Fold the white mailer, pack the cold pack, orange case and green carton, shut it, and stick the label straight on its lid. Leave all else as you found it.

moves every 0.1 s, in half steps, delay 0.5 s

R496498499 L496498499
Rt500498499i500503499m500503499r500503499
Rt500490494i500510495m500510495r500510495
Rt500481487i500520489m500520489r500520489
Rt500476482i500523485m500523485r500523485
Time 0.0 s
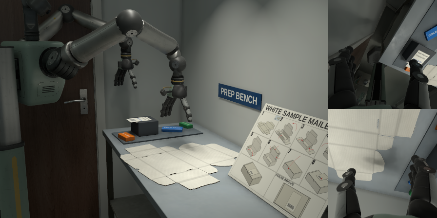C512 R515591630499600500430500571126t500425645i523574647m500574647r477574647e466489580 L447569736500600500570500429126t500576645i523426647m500426647r477426647e369472727

Rt500480484i500519486m500519486r500519486
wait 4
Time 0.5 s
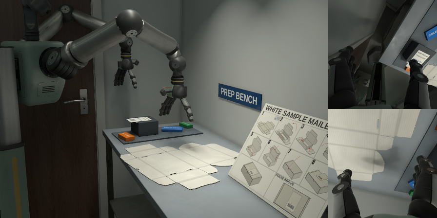C512 R515591630499600500430500571126t500407633i523594635m500594635r477594635e466490580 L447569735500600500570501429126t500576645i523426647m500426647r477426647e369472727

Lt500492504i500504502m500504502r500504502
Lt500462511i500514506m500514506r500514506
Lt500429507i500537510m500537510r500537510
Lt500405489i500557507m500557507r500557507
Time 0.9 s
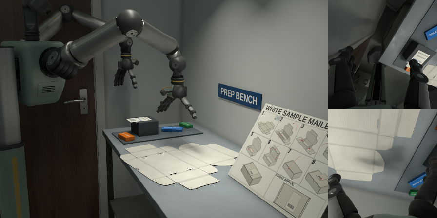C512 R515591630499600500430500571126t500398625i523600630m500600630r477600630e466490580 L447569735500600500570501429126t500576645i523426647m500426647r477426647e369472727

Lt500414476i500545504m500545504r500545504
hold
Lt500476486
Lt500492495i500509498m500517498r500509498
Lt500496495i500511490m500526489r500511490
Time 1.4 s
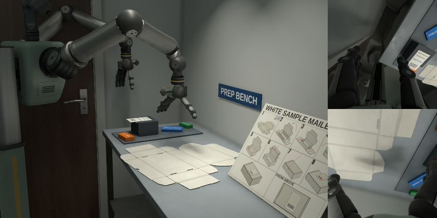C512 R515591630499600500430500571126t500398625i523600630m500600630r477600630e466490580 L447569735500600500570501429043t500519655i523458656m500458656r477458656e369472727

Lt500509500i500509474m500524473r500509474
Lt500514500i500500459m500519457r500500459
Lt500517500i500493464m500513460r500493464
Lt500517503i500492481m500514468r500492481
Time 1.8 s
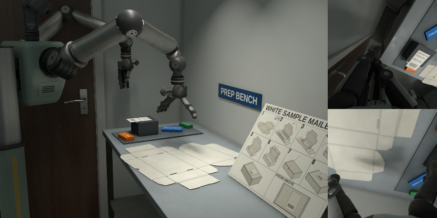C512 R515591630499600500430500571126t500398625i523600630m500600630r477600630e466490580 L447569735500600500570501429000t500481644i523485656m500470658r477485656e369472727

Lt500509500i500494495m500502486r500494495
Li500497497m500499496r500497497
Lt500502500i500498497m500500496r500498497
R498492501 L498492501m500501496
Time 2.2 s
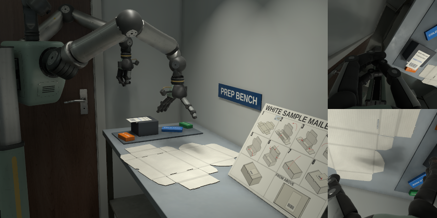C512 R515591630499600500430500571126t500398625i523600630m500600630r477600630e466490580 L447569735500600500570501429000t500495644i523493613m500487620r477493613e369472727

R498478501e502482506 L498478501m500501497e506486498
R496460499e502464506 L496464499e506468498
R496452499e504456505 L496456499e504460501
R496460499e504460507 L494460500t500499500m500501499e506464500
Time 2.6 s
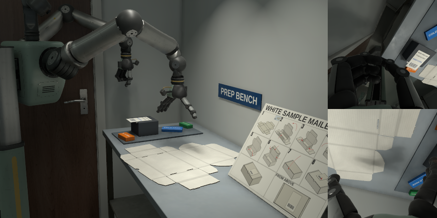C512 R515591630499600500430500571126t500398625i523600630m500600630r477600630e466490580 L447569735500600500570501429000t500501644i523489609m500487611r477489609e369472727

R498472501e504472507 L496472501e506476500
hold
hold
hold
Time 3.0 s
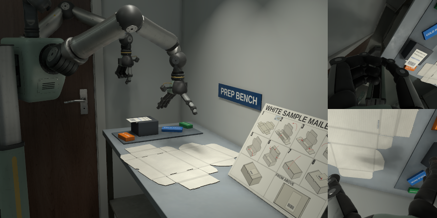C512 R515584630499600500430500571126t500398625i523600630m500600630r477600630e466483580 L447562735500600500570501429000t500501645i523489609m500488609r477489609e369466727

R496496499
hold
B500499500
B499496500
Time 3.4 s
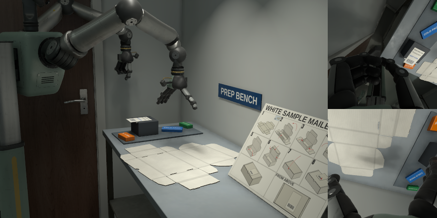C512 R515581630499600500430500571126t500398625i523600630m500600630r477600630e466480580 L447559736500600500570500429000t500500645i523489609m500488608r477489609e369462727

B497491499
B495486499
B494481498
B493476498
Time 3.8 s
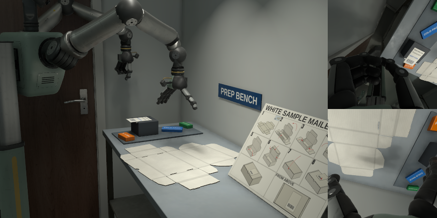C512 R515581630499600500430500571126t500398625i523600630m500600630r477600630e466480580 L447559736500600500570500429000t500500645i523489609m500488608r477489609e369462727

B491470497
B489466497
B488462497
B487458496
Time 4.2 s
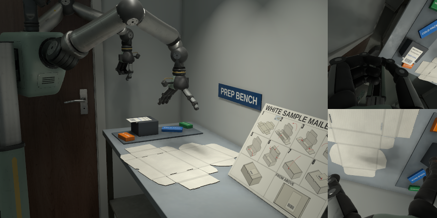C512 R517581624499600499430500571126t500398625i523600630m500600630r477600630e469480574 L450559730500600500570500429000t500500645i523489609m500488608r477489609e372462721

B486454496
B485451495
B483447495
B482445495
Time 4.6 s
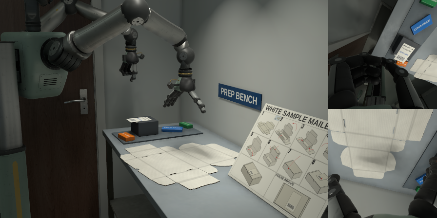C512 R525581607499600499431500572126t500398625i523600630m500600630r477600630e475480560 L459559713500600500569500428000t500500645i523489609m500488608r477489609e380462707

B482443495
B482440494
B481439495
B480438495
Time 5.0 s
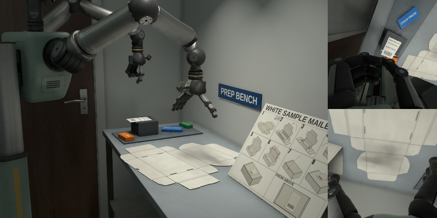C512 R534581587499600499432500573126t500398625i523600630m500600630r477600630e484480538 L469559694500600500569500427000t500500645i523489609m500488608r477489609e391462687

B480437494
B481437494
B481437494
B480438494
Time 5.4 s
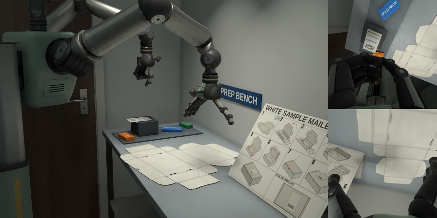C512 R547581556499600500433500574126t500398625i523600630m500600630r477600630e494480512 L483559665500600500567500426000t500500645i523489609m500488608r477489609e403462662

B480439494
B481441495
B482442495
B483445495
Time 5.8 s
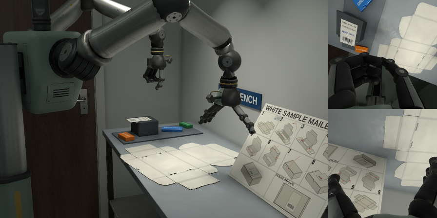C512 R558581527499600500434500575126t500398625i523600630m500600630r477600630e505480483 L497559636500600500566501425000t500500645i523489609m500488608r477489609e417462636

B484448495
B485451496
B486454496
B487458496
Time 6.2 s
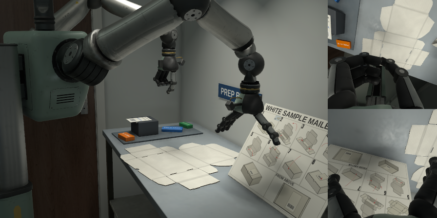C512 R568581499499600500435500576126t500398625i523600630m500600630r477600630e515479456 L508559610500600500565501424000t500500645i523489609m500488608r477489609e429462610

B488462496
B489466497
B491471498
B493476498
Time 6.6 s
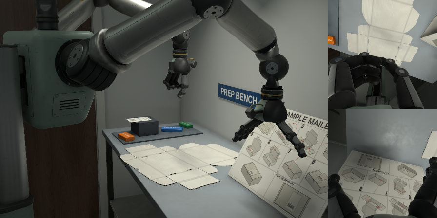C512 R576581477499600500437500577126t500398625i523600630m500600630r477600630e522479434 L518559588500600500564501423000t500500645i523489609m500488608r477489609e439462589

B494481498
B495486499
B497491499
hold
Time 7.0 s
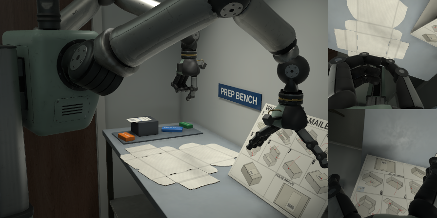C512 R581581463499600500437500578126t500398625i523600630m500600630r477600630e528479418 L524559574500600501563501422000t500500645i523489609m500488608r477489609e445462574

hold
hold
hold
R496498495
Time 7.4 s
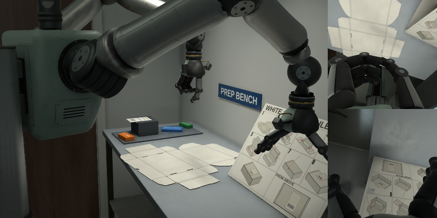C512 R583581456499600500437500578126t500398625i523600630m500600630r477600630e530479411 L527559568500600500563501422000t500500645i523489609m500488608r477489609e448462567

R497500488502504499500
R496502485504506501500
R493502483504506501500
R492504481505508503500e496506485
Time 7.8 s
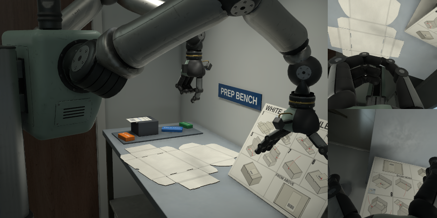C512 R583581456499600499437500578126t500398625i523600630m500600630r477600630e530479411 L526559568500600500563500422000t500500645i523489609m500488608r477489609e448462567

R491506478505512503500e492508481
R488510474507514502500e490516474
R483516472509514504500e490524465
R481520472512514505500e490526465
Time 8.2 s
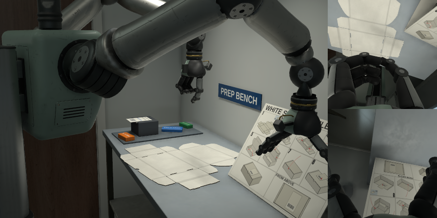C512 R583582453499600502440498580126t500398625i523600630m500600630r477600630e529481407 L527559568500600500563501422000t500500645i523489609m500488608r477489609e448462567

R478524475512516507500
R474530483513516509500
R470536490515516510500
R466542497516514512500e490548467
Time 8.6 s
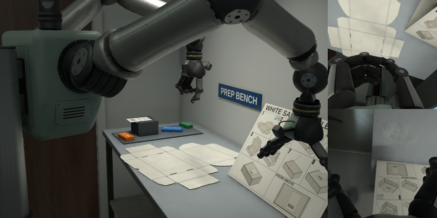C512 R581585448497600508448492585126t500398625i523600630m500600630r477600630e526485400 L527559568500600500563500422000t500500645i523489609m500488608r477489609e448462567

R460546507518514513500
R454548522519512515500
R450550535522510517500e495572476
R446552551522508517500e498580480
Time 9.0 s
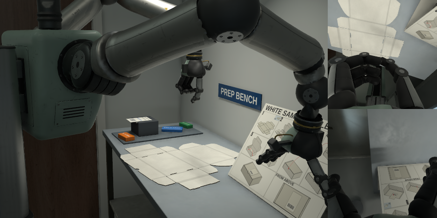C512 R575593444491597521461478589126t500398625i523600630m500600630r477600630e523494391 L527559568500600500563500422000t500500645i523489609m500488608r477489609e448462567

R441550569524506518500e500586494
R437546583523502520500
R433540599523498520500e515594514
R428532611522494519500
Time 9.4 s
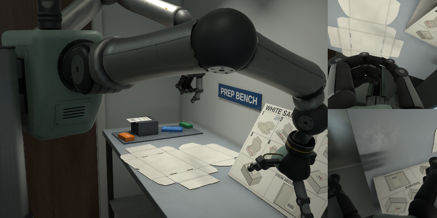C512 R566604450482592536473460588126t500398625i523600630m500600630r477600630e521506385 L527559568500600500563500422000t500500645i523489609m500488608r477489609e448462567

R422520627524490518500e524588539
R417516630523488520500e530582552
R413520638523486522500t500502502e534582565
R410522643524484526500t500504503e535578575
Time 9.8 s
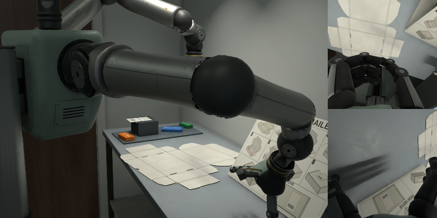C512 R554613466471582549480445581126t500398625i523600630m500600630r477600630e522524385 L527559568500600500563501422000t500500645i523489609m500488608r477489609e448462567

R407520646525484528500t500505503e533570584
R404516643525482528500t500506504e530556589
R400510635524482524500t500507504e529544594
R400502623519480522500e525530593
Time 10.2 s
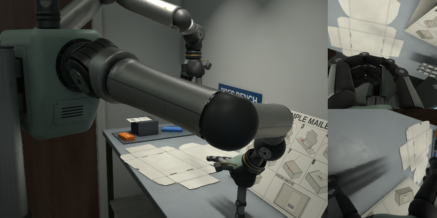C512 R539613492460575552480437575126t500394622i523600630m500600630r477600630e528540395 L526559567500600500563500422000t500500645i523489609m500488608r477489609e449462567

R402496606513480517500e521520594
R410488591509480510500t500503502e519504592
R419482574502478499500t500501501e520482596
R428482561496478493500t500498500e518464599
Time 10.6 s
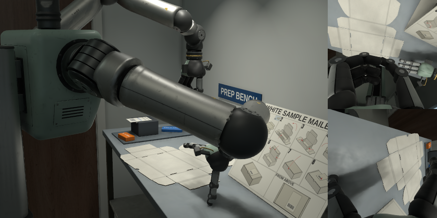C512 R522612521446570546477435572126t500397624i523600630m500600630r477600630e538548418 L527559568500600500563501422000t500500645i523489609m500488608r477489609e449463567

R435486550490480486500t500497499e513456602
R447488540486482481500t500497499e506448600
R457492531485484477500t500499499e501440598
R467496524486486475500e496436593
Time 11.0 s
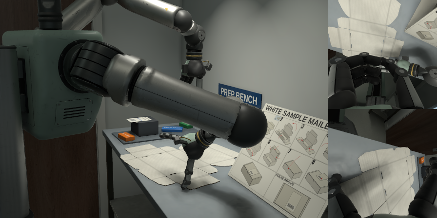C512 R503610541436567537469433567126t500401627i523600630m500600630r477600630e544548441 L527559568500600500563500422000t500500645i523489609m500488608r477489609e448462567

R478500517486486473500e489430584
R489500512487488470500e486430581
R498500509487492470500e481436572
R509498508487496470500e473438564
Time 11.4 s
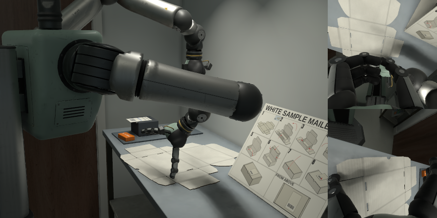C512 R491608550441578521451445568126t500398625i523600630m500600630r477600630e546537462 L527559568500600500563501422000t500500645i523489609m500488608r477489609e448462567

R519498509489500468500e472436560
R531498512490506465500e470442555
R540494517492512467500e468448549
R544490521495516468500e469456542
